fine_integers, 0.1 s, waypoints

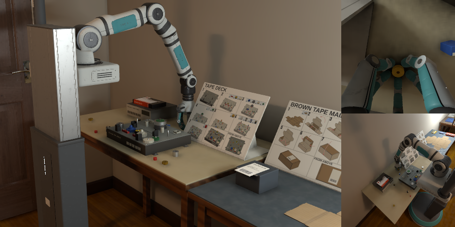R 620 -40 816, 0 0 -100, 57 82 0, 33, tips 0 -24 147, 23 -8 147, 15 20 147, -15 20 146, -23 -8 147. Base. Camera -816 -1682 1484, 60 75 -26, 78 -63 0
61981,-4016,81557,-9388,-29955,27,3295,0,-2423,14658,2303,-756,14705,1461,1960,14684,-1483,1982,14633,-2296,-769,14680,0,0,0

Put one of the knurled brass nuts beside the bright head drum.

61968,-4012,81569,-9389,-29954,27,2195,0,-1808,14660,1600,-523,14664,989,1425,14693,-1143,1590,14637,-1786,-564,14681,-30,-2,0
